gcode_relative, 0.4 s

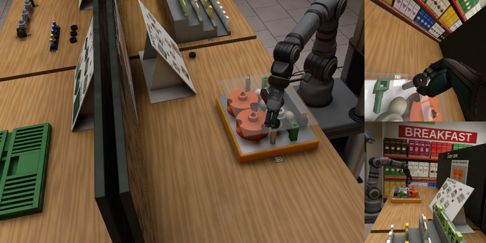R 371 303 139, -2 -2 -100, 65 76 -3, 21, tips 10 22 104, 17 59 105, 3 53 105. Base. Camera 756 1114 949, -9 -74 -67, -98 19 -8

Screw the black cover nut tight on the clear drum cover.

G91 G1 X-0.1 Y0.7 Z-0.1 A0.0 B-0.4 C-43.7 S6.7
M100 (thumb) -0.2 -1.0 0.3
M100 (middle) 0.8 -1.1 -0.8
